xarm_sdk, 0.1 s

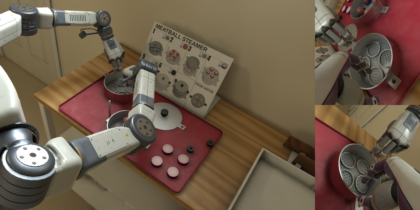R 639 153 98, 19 5 -98, 11 99 7, 22, tips 15 28 125, 24 65 125, 6 66 125, -10 40 66, -22 39 60. L 657 319 95, 19 9 -98, 11 99 11, 47, tips 15 -16 125, 24 -78 125, 6 -78 126, -10 -40 66, -21 -39 59. Base. Camera 26 -568 952, 53 47 -71, 75 -65 12
right.set_servo_cartesian([638.6, 153.4, 97.7, 175.6, 10.2, 172.7])
right.set_gripper_position(194)
right.move_thumb(15.0, 28.4, 124.6)
right.move_index(24.0, 65.2, 125.0)
right.move_middle(6.0, 65.6, 125.2)
right.move_ring(-10.0, 40.0, 66.2)
right.move_little(-21.7, 39.5, 59.9)
left.set_servo_cartesian([657.4, 318.8, 94.8, 173.7, 10.3, 172.7])
left.set_gripper_position(418)
left.move_thumb(14.5, -15.8, 124.7)
left.move_index(24.1, -77.9, 125.3)
left.move_middle(6.3, -78.1, 125.5)
left.move_ring(-9.6, -39.8, 66.2)
left.move_little(-20.9, -39.0, 59.1)
base.move(0.0, 0.0, 0.0)

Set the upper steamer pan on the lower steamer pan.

right.set_servo_cartesian([639.8, 154.1, 76.7, 175.6, 10.2, 172.7])
right.move_thumb(15.1, 27.8, 124.6)
right.move_index(24.1, 65.3, 125.1)
right.move_middle(6.0, 64.9, 125.3)
right.move_ring(-10.0, 40.0, 65.4)
right.move_little(-21.5, 39.5, 60.1)
left.set_servo_cartesian([658.4, 318.5, 73.8, 173.7, 10.3, 172.7])
left.set_gripper_position(245)
left.move_thumb(14.6, -23.8, 124.7)
left.move_index(24.1, -65.9, 125.3)
left.move_middle(6.3, -66.1, 125.5)
left.move_ring(-9.7, -40.2, 65.8)
left.move_little(-21.1, -39.0, 58.7)
base.move(0.0, 0.1, 0.0)
